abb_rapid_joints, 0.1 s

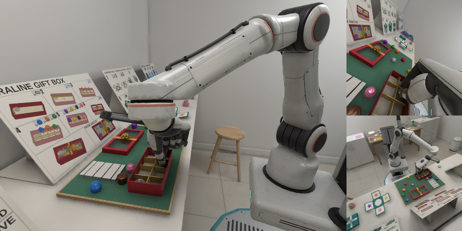R joints -47 20 97 -73 115 98, 479 236 42, 4 -14 -99, 15 -98 15, 0, tips 21 58 176, 23 78 178, 9 64 89, -15 61 80, -31 60 72. Torso joints 323. Base. Camera 280 673 358, 34 -88 -33, -93 -37 3
MoveAbsJ [-47.4,20.1,96.8,-72.8,115.2,98.1], vmax, fine, tool0;
g_MoveTo 0.0;
Set_thumb [21.0,57.5,175.6];
Set_index [23.1,77.9,178.4];
Set_middle [9.2,64.1,88.9];
Set_ring [-14.7,60.6,79.6];
Set_little [-31.1,59.6,72.5];
Set_torso [323.2];
Set_base [0.0,0.0,0.0];

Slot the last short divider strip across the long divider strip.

MoveAbsJ [-47.3,20.1,96.9,-72.8,115.1,98.1], vmax, fine, tool0;
Set_thumb [21.0,54.4,175.6];
Set_index [22.6,80.3,178.4];
Set_middle [9.1,64.0,88.6];
Set_ring [-15.0,61.1,79.0];
Set_little [-30.7,59.5,73.0];
Set_base [-0.2,0.0,0.0];
